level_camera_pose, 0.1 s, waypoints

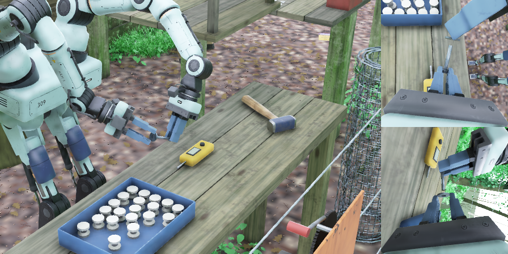R -101 888 1624, 89 43 -14, 46 -87 21, 26. L -36 921 1680, -34 87 -35, -69 2 73, 13. Camera 1018, 1 47 88, 100 -2 0
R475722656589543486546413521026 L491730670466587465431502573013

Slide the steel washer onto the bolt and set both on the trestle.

R477723658589543486546413521000 L491730670466587465431502573000
